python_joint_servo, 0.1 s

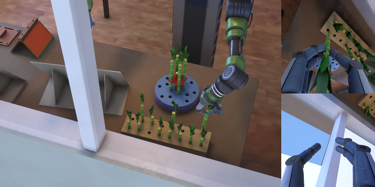R joints 0 20 115 -27 -72 -123, 694 -249 549, 64 11 -76, -53 79 -32, 34, tips 0 -26 146, 12 25 147, -12 25 147. L joints 14 28 62 40 -80 116, 633 273 247, -13 -11 -99, 64 -77 0, 6, tips 0 11 145, 12 -13 147, -12 -11 146. Torso joints 840. Base. Camera 1700 464 1602, -59 -27 -76, -39 92 -2
right.servo_j([-0.006, 0.345, 2.014, -0.466, -1.251, -2.145])
right.gripper.move(0.034)
right.move_thumb(0.000, -0.026, 0.146)
right.move_index(0.012, 0.025, 0.147)
right.move_middle(-0.012, 0.025, 0.147)
left.servo_j([0.241, 0.481, 1.089, 0.702, -1.404, 2.021])
left.gripper.move(0.006)
left.move_thumb(0.000, 0.011, 0.145)
left.move_index(0.012, -0.013, 0.147)
left.move_middle(-0.012, -0.011, 0.146)
torso.move(0.840)
base.move(0.000, 0.000, 0.000)

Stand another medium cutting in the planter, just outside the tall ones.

left.servo_j([0.241, 0.483, 1.107, 0.701, -1.423, 2.035])
left.gripper.move(0.002)
left.move_thumb(0.000, 0.009, 0.144)
left.move_index(0.012, -0.011, 0.146)
left.move_middle(-0.012, -0.009, 0.146)
